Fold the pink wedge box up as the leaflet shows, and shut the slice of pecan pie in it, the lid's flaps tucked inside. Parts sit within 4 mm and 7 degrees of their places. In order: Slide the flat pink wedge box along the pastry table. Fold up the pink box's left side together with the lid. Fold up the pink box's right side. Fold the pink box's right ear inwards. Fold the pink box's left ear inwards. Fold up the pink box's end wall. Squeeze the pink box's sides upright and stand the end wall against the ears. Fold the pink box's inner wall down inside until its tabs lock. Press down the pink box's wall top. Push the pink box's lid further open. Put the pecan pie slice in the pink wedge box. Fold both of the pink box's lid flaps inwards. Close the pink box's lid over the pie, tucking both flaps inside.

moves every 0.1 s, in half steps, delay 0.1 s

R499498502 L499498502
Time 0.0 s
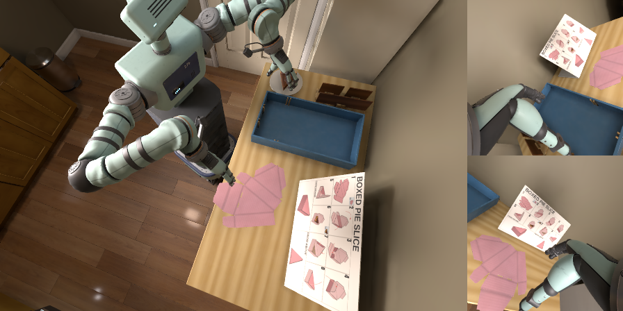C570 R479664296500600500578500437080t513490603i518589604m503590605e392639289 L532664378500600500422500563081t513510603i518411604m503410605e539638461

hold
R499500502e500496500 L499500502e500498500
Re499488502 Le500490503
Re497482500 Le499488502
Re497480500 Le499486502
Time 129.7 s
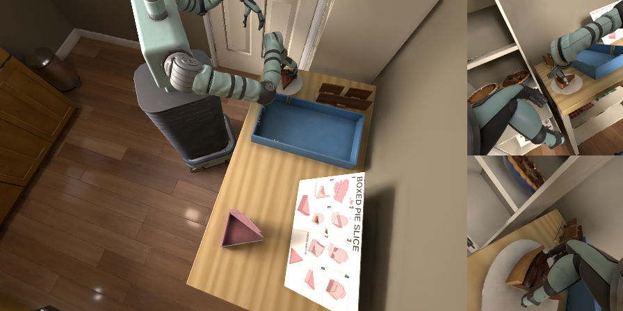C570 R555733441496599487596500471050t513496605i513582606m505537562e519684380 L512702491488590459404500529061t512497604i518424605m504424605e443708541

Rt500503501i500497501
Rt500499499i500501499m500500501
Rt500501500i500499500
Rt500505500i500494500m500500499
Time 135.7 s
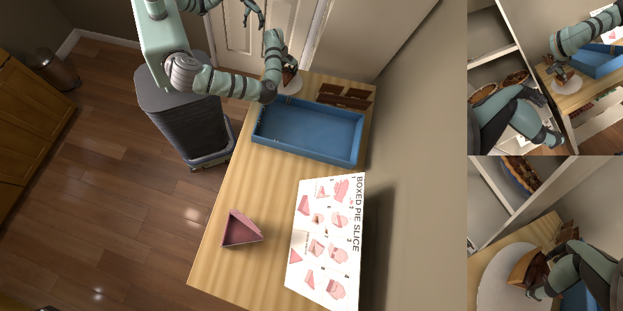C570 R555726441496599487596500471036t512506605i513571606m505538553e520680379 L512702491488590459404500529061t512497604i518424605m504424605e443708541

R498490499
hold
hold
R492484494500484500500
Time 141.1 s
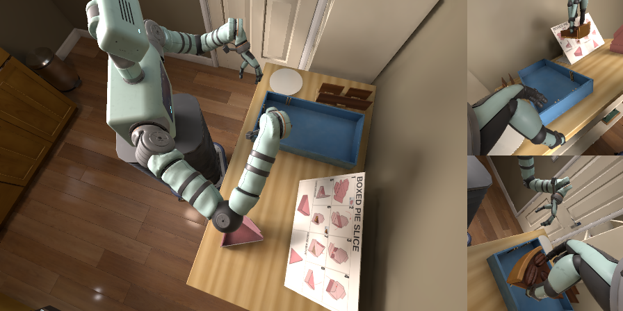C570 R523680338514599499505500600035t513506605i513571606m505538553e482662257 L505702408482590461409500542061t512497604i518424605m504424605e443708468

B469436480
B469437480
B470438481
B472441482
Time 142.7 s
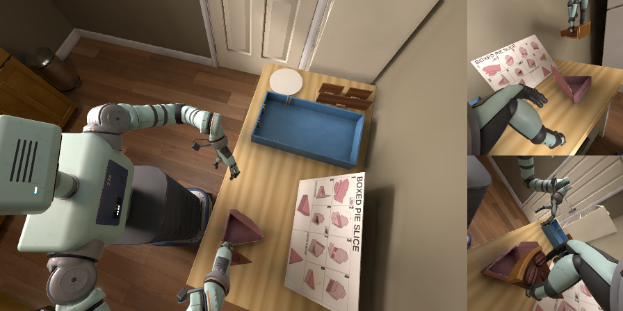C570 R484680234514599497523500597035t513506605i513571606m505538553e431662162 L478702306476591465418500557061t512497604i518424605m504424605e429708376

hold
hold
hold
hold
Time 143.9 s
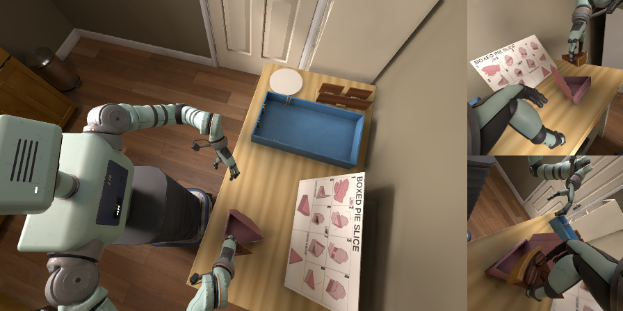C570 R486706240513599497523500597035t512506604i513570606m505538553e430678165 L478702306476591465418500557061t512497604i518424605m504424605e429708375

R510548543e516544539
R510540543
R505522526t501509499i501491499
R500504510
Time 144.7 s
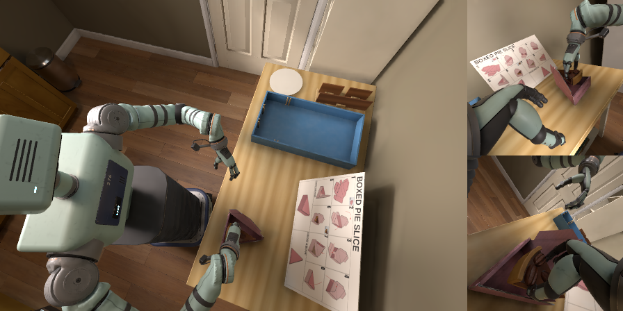C570 R489718250513599497524500597034t513507604i513569605m505538553e434688174 L478702306476591465418500557061t512497604i518424605m504424605e429708375

R504558511
R500552503
R500538500
R500524500
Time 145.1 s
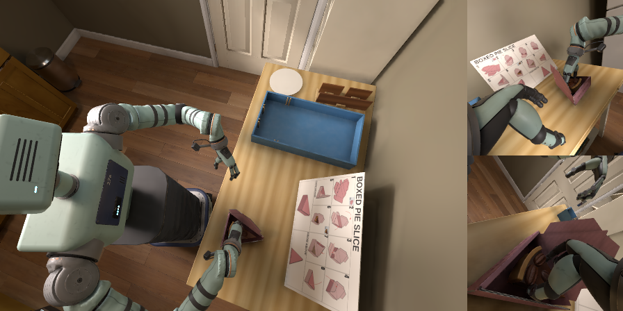C570 R490731252514599496524500597033t513507604i513569605m505538553e432695177 L479702306475590465418500557061t512497604i518424605m504424605e429708375

R501512498
hold
R497496500
hold
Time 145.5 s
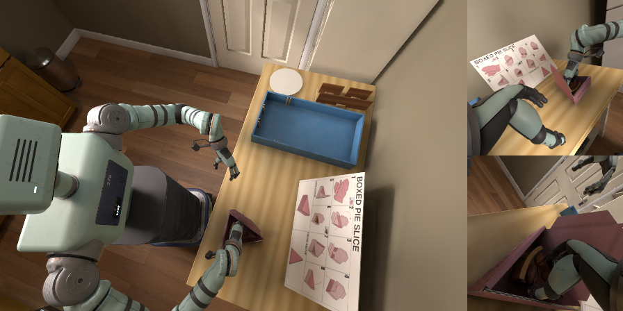C570 R491735252514599497524500597033t513508604i513569605m505538553e431697178 L478702306476591465418500557061t512497604i518424605m504424605e429708375

Rt500506500i500494500
Rt500502500i500498500
Rt500499500i500501500
Rt500499500i500501500
Rt500498500i500502500
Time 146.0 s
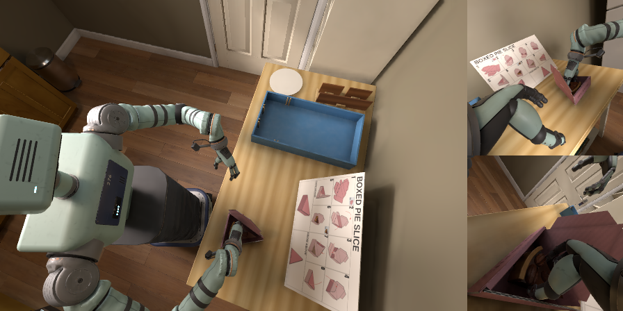C570 R491735252514599497524500597035t513507604i513570605m505538553e431697178 L478702306476591465418500557061t512497604i518424605m504424605e429708375

Rt500497500i500502500
Rt500494500i500506500m500500501
Ri500506500m500499505
Ri500506500m500500505
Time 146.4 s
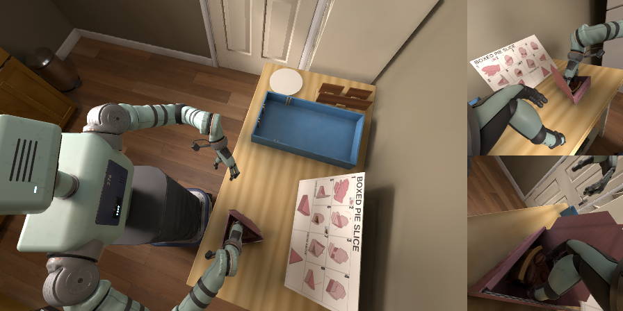C570 R491735252514599497524500597038t512504604i513572606m505538553e431697178 L478702306476591465418500557061t512497604i518424605m504424605e429708375

Ri500506499m500500505
Rm500500505
Rm500499504
Rm500499503
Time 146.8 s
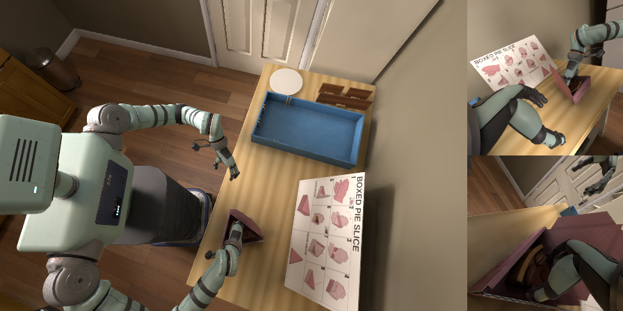C570 R491735252514599496524500597041t513503604i513575606m505537559e431697178 L478702306476591465418500557061t512497604i518424605m504424605e429708375

Rt500497500
Ri499504499
Rt500498500i499502500
R497486500t500504500i500496500
R496472499t501509500i501491500m500500497
R493452500
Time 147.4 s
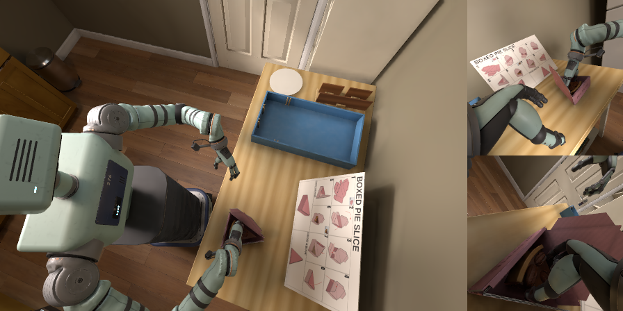C570 R491734252514599496524500597041t513503605i512576605m505536562e431696178 L478702306476591465418500557061t512497604i518424605m504424605e429708375

R489434494t500498500i500502500m500500501
R479426474e498464469
R471430458
R479460472
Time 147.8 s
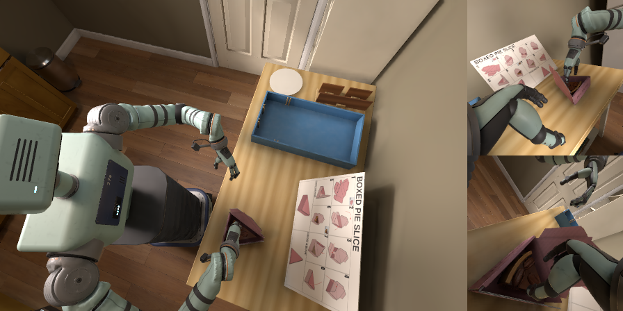C570 R488721249515599496525500597036t513506605i513573605m505536562e432690173 L479702306475590465418500557061t512497604i518424605m504424605e429708375

hold
hold
hold
R499496502
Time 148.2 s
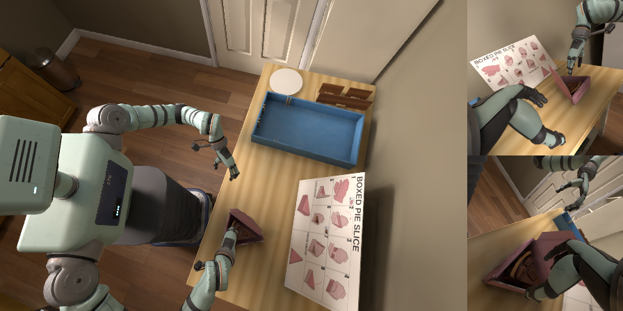C570 R486716245514599497524500597039t513504605i513574605m505536562e430687170 L478702306476591465418500557061t512497604i518424605m504424605e429708375

R498494499
hold
hold
hold
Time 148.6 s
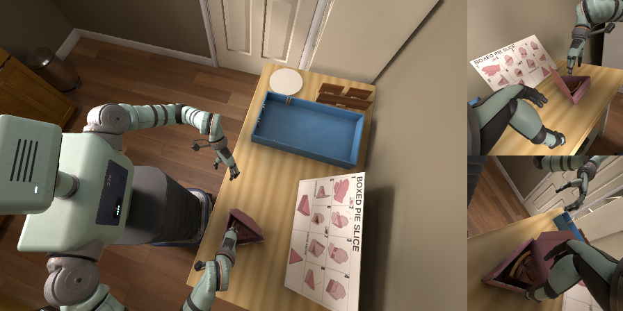C570 R486716245514599497524500597039t513504605i513574605m505536562e430686169 L478702306476591465418500557061t512497604i518424605m504424605e429708375

hold
Lt500502500i499498500m500505499
Lt501506500i498494500m500519493
Lt500510500i496490499m501536475
Lt500511499i496490498m502533463
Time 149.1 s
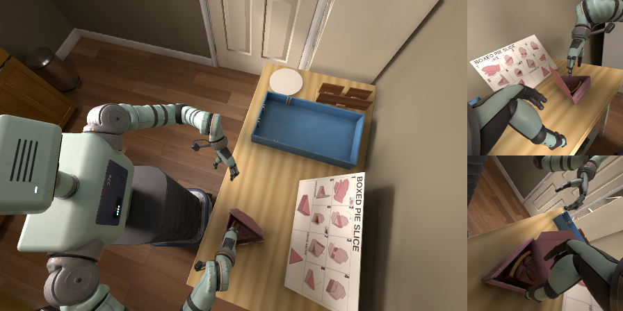C570 R486716245514599497524500597039t513504605i513574605m505536562e430686169 L478702306476591465418500557061t513501604i516419606m503437601e429708375

Lm502519469
hold
Lm500502494
Lm500500496
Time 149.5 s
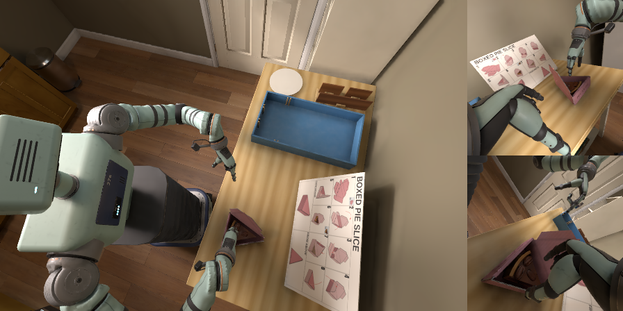C570 R486716245514599497524500597039t513504605i513574605m505536562e430686169 L478702306476591465418500557060t512510603i513411604m505464566e429708375

hold
hold
R494494495512510501500t500501500 L514502485486500505500t501499501i500501501m500500499
R490490487523520500500t500503500i500496500m500500499 L530506470473502510500t501498501i500503502
R489490484526524499500t500501500i500499500m500501500 L536508462468502513500t500497501
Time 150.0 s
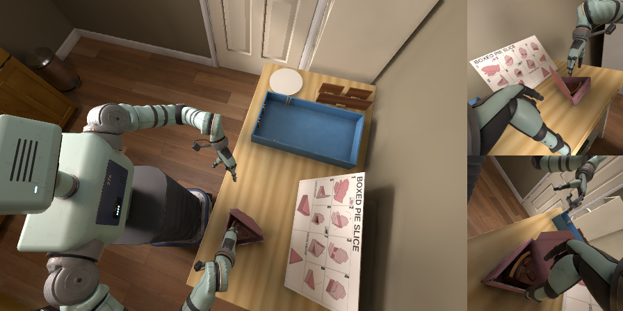C570 R485715245514599501530495595038t513504605i513574605m505536562e426688167 L481703303473587459418501557060t513510603i513411604m505463563e429710371

R489492484526524499500t500502500i500497500m500500499 L536508462468502513500t500497501i500504501
R488492486525524496500t500500499i500501500m500500501 L535508464469502512500t500497501e505520444
R487492488525526496500t500501500 L535508464469502512500t500493502i500505501m500500498
R488492489526524499500i500501500 L534508465469500512500t500496500i500500499m499500500
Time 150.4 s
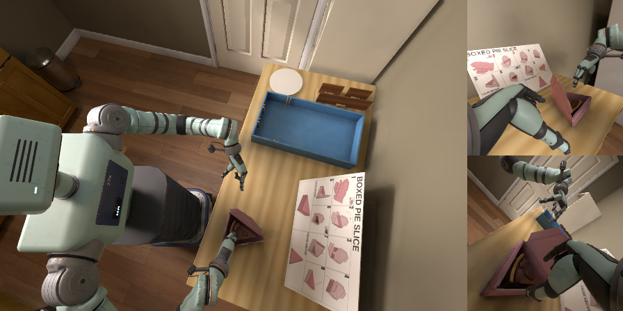C570 R484714242516597516544478587035t513506605i513572605m505537562e418691163 L488704295464574442419506558054t513507604i513418606m505464562e430713362

R490492487526524499500 L534510465469500512500t500498501m499500500
R490492490527524498500i500499500 L535510464469502512500t500502499i500494498m500500501
R490492493527524498500 L534508461469502512500t500498499i500497498
R491490496526524499500t500504500i500495500m500500499 L534508461468500513500i500498498e518492466
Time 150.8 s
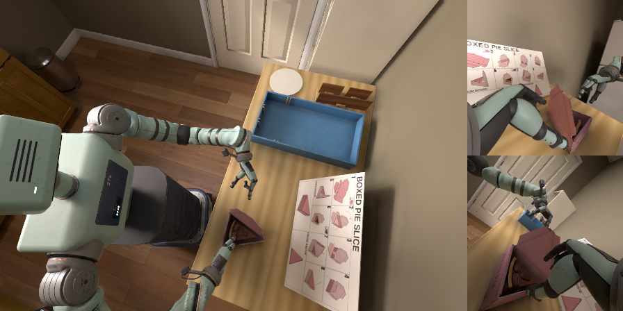C570 R482713240522592532559462571035t513506605i513573605m505537563e407697161 L496706287457554428419512557048t513503605i513422607m505464562e432715352

R492490497526522499500t500501500i500499500 L528506459469500512500t500496500e520488477
R494490501527522498500t500503500i500496500 L510500450476500509500t500497500e510492483
R495490504528522499500t500499500i500501500 L489494444485500506500i500502499e502498487
R497490508528520499500 L486492465493498502500t500496500i500504500e499500494
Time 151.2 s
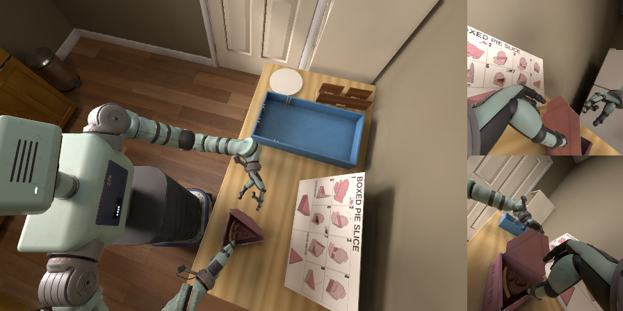C570 R481710239530583547571448548031t513509605i513569605m505537562e395707166 L501707274452531418418518555045t513499605i513421605m505464562e435713345

R500490513530520497500i500502500 L493496490497498500500t499499500i499503500
R504490521531518498500e475558559
R510488527531516498500e482556567
R514488531531516498500
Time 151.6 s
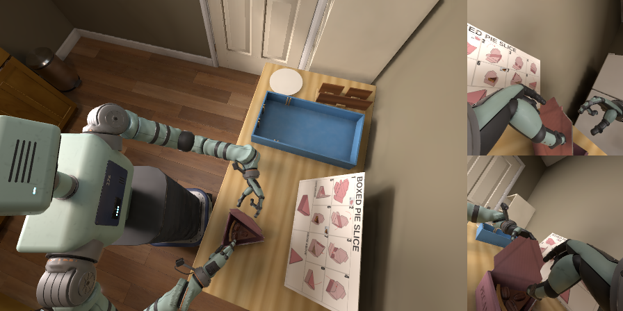C570 R482709242537572559575439527033t513508605i513571605m505537562e390716174 L500707271452529417418518554041t513497605i512424605m505464562e435713345

R513488532531514498500
R510486533532514497500
R512486534532516497500
R512488534531516498500
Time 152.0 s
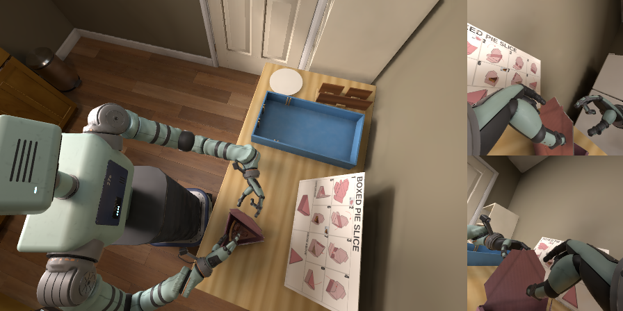C570 R486705250547553571576435499033t513508605i513571605m505537562e386728195 L500707271452529417418518554042t512498605i512424605m505464562e435713345

R510488533528514499500
R506492522517508498500
hold
R498496499 L498496499
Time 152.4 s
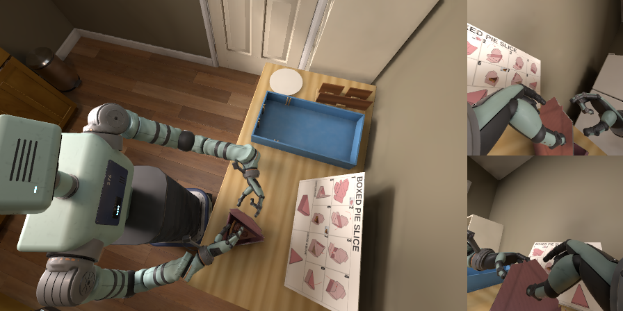C570 R488703256553541574574435482033t513508605i513571605m505537562e384731206 L500707272452529417418518554042t512498605i512424605m505464562e435713345

hold
Ri500501500
Rt513506501i500509499m500500505
Rt536526494i503525494m499509527
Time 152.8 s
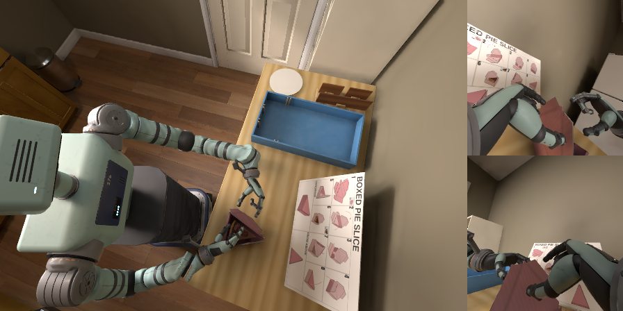C570 R488703255553541574574435482034t513508605i513571605m505537562e385731206 L500707271452529417418518554042t512498605i512424605m505464562e435713345

Rt545546481i506538485m497545543
Rt531560466i507536480m498582524
R497498500t501558462i507522486m500582495
Rt488538473i504510492
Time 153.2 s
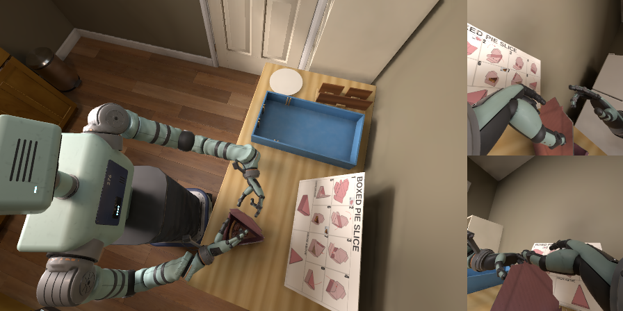C570 R488703255553541574574435483033t563558582i519612590m503596606e384731206 L500707272452529417418518554042t512498605i512424605m505464562e435713345

Rt488517488i502504496m501512492
Rt493503500i498493506m500494504
Rt496490507i493469520m499462517
Rt491478511i492441522m500427500
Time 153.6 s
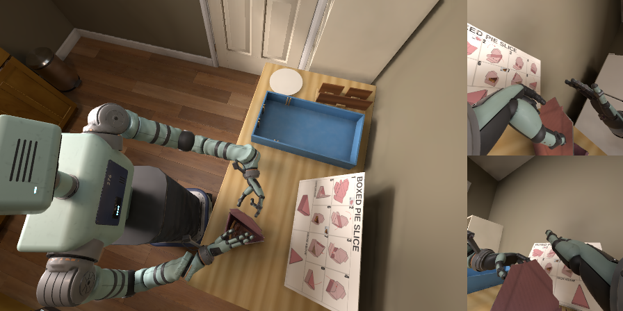C570 R488703255553541574574435483022t550585564i521616586m504622592e384731206 L500707272452529417418518554042t512498605i512424605m505464562e435713345

Rt482467507i496434512m502424470
Rt473462499i499455502m502453460
Rt480473494i500480498m502484471
Rt487484495i500493498
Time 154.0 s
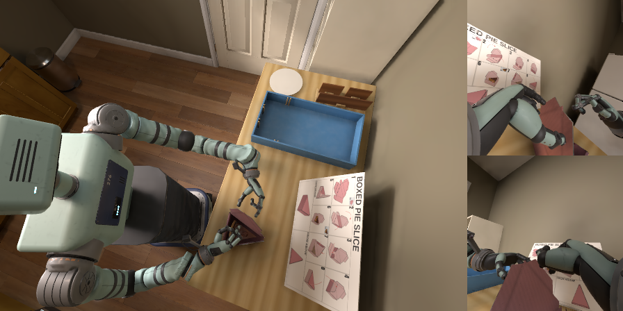C570 R488703255553541574574435483000t531554574i514550607m505539575e384731206 L500707272452529417418518554042t512498605i512424605m505464562e435713345

Rt495494497m500499495
R501498506t497497498i501496499 L496496499t500502500i500498500
R516504525502502501500i501496499e520502517 L493492490504502498500e507492508
R532510544i500497499e534502528 L489490482506504495500e515486514
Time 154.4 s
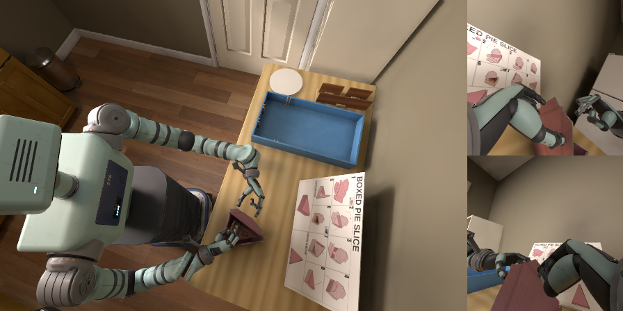C570 R488704256553541574574435483000t519538569i514543605m505537563e385731207 L500706271452529417418518554042t512498605i512424605m505464562e435713345

R530508540500502500500i500499500e532500524 L492492487
R518504526e520500513 L495496496502502497500
R506500512e511500506 L492494494
R499500504e504500501 L488492489
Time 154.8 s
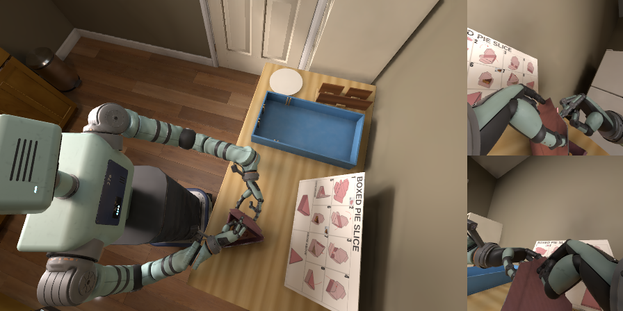C570 R495706264554541574574436481000t518537568i514540605m505537562e390731211 L499706269451533419419518556044t512499605i512422605m505464562e436712347

R497500500 L487492488i501500500
R499502502 L488494489500500500500t501499500i501502500
R499504502 L491496488t501495501i501508501m500500499
L491496488t502493501i501509501m500500498e504498505
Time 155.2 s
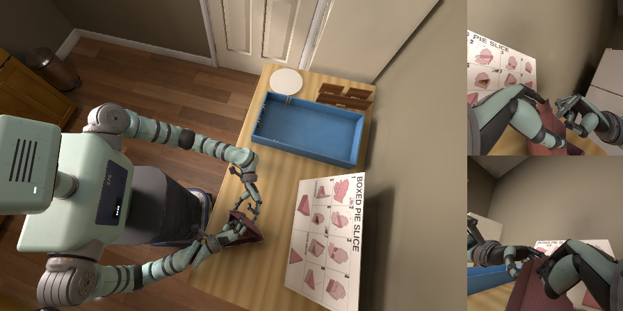C570 R495706264554540574574436481000t518537568i515539604m505537562e391731211 L497705267452534419419518556045t511500604i512421605m505464562e436712346

R500502503 L490498490m500500497
R500502503 L490498490t502493500i501507500
R499504502i499502501 L490498490m500500497
R499504502 L490498490i501507500
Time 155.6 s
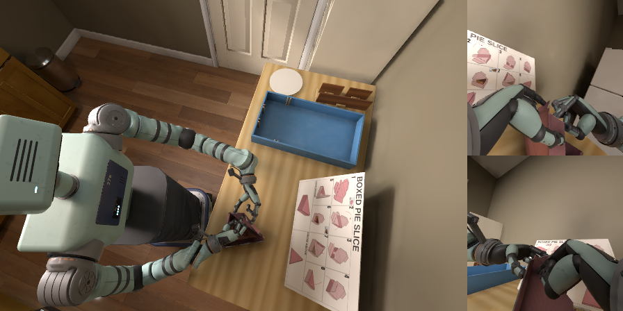C570 R495707264554540574574436481000t518537568i515539604m505537562e391731211 L496705265451534419419518556039t511496605i512426605m505463560e436712347

R499504502i499503501 L492498491t502494500i501507500m500500498
L493498492t502494500i501508500
R499504502 L495498494
L495498494t502493500i501507500
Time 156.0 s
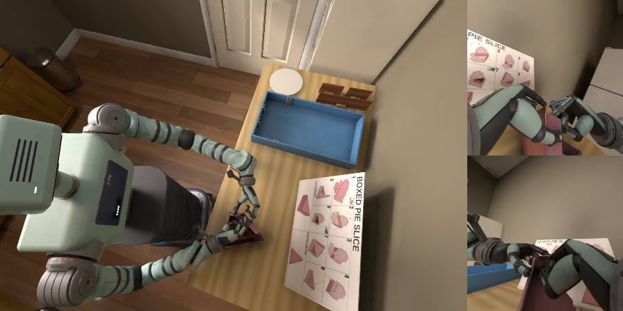C570 R494708264554540574574436481000t518537568i515540604m505537562e390731210 L495705264451534419419518556033t511493605i512430605m505463557e436713347

L496500495
L496500495t501493500i500507500
Lt501493499i500507499
L495500496t501492499
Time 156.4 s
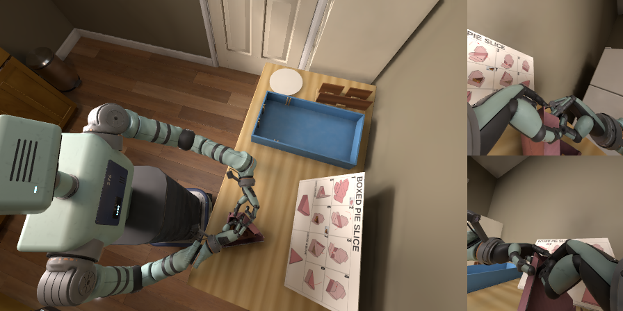C570 R494708264554540574574436481000t518537568i514540605m505537562e390731210 L495706263451534419419519556027t512489605i513435605m505463557e436713346

Lt501492499i501507499m500500499
Lm500499498
Lt500496500i501504500
Lt499498500i500502500m501500500
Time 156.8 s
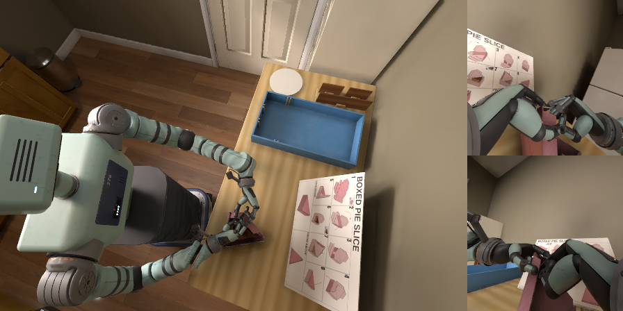C570 R494708264554541574574436481000t518537568i514540605m505537562e390731210 L495706263451534419419518556022t513485604i513439605m505463556e435713346

Lt500499500i500501500m500501502
R497498498 Lt500499500m500501503
R490496490 Lt500500501i500500501
R480494477500502500500 Lm500500502
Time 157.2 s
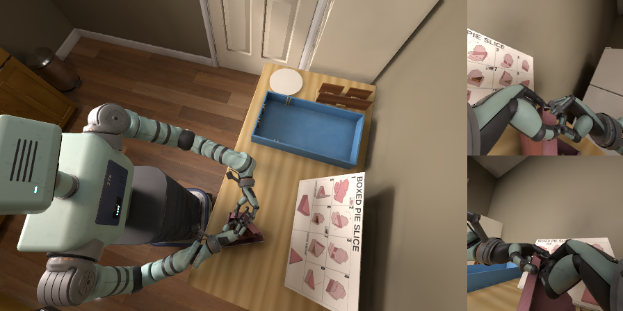C570 R494709263554541574574436481000t518537568i514541605m505537562e390731210 L495706263451534419419518556022t513486604i513438605m505464558e435713346

R467494460500504503500i500499500 Lm500500502
R459502454500510507500 Lt499499499i500501499m500500502
R457516458498518516500e440502510
R459524462499522522500e438500519 Lm500500501
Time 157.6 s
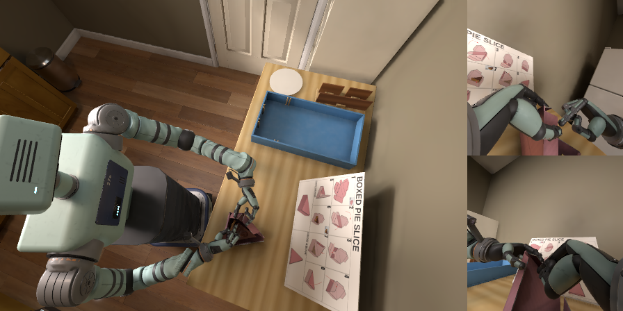C570 R487709254556543571576439477000t518537568i514541605m505537562e382731207 L495706263451534419419518556024t513487605i513437605m505464560e435713346

R459528464498524523500e442498524 Lm500500501
R461528466498524523500e448496523 Lt500499500i500501500
R461528466498524523500e451496518
R466534469497522520500e457494508
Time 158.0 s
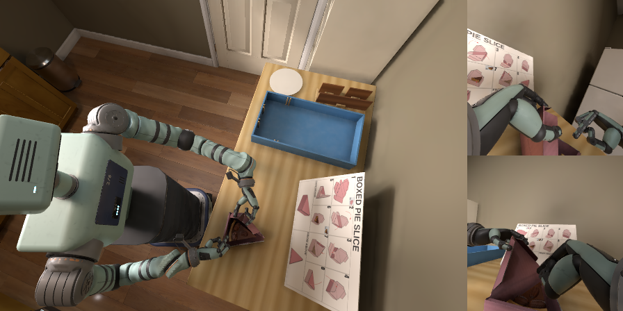C570 R477717245559556558580454462000t518537568i514541605m505537562e366731212 L495706263451534419419518556025t513487604i513436605m505464561e435713346

R474546478498516516500e466492492
R484542488500510510500e478492486
R494520495e492496491 L498498499
Li500501500
